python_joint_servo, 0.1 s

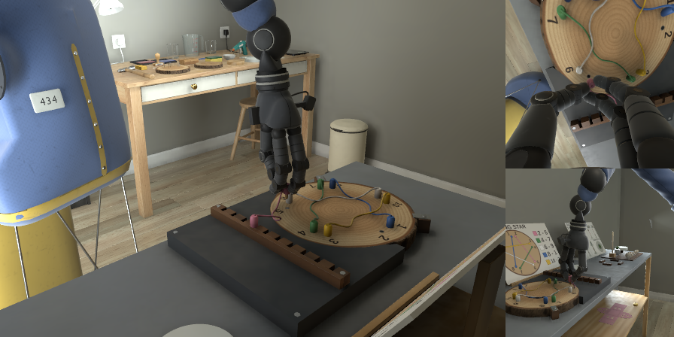R joints 135 9 -127 117 -50 21 -129, 655 37 54, 13 -4 -99, 78 -62 13, 0, tips 0 -11 175, 15 15 178, -15 -1 174. Torso joints 482. Camera 958 -666 397, -43 82 -38, 89 46 -1
arm.servo_j([2.363, 0.162, -2.209, 2.045, -0.880, 0.373, -2.256])
arm.gripper.move(0.000)
arm.move_thumb(0.000, -0.011, 0.175)
arm.move_index(0.015, 0.015, 0.178)
arm.move_middle(-0.015, -0.001, 0.174)
torso.move(0.482)

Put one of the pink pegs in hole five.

arm.servo_j([2.356, 0.161, -2.212, 2.049, -0.877, 0.355, -2.252])
arm.move_thumb(0.000, 0.010, 0.164)
arm.move_index(0.015, -0.007, 0.169)
arm.move_middle(-0.015, -0.013, 0.168)
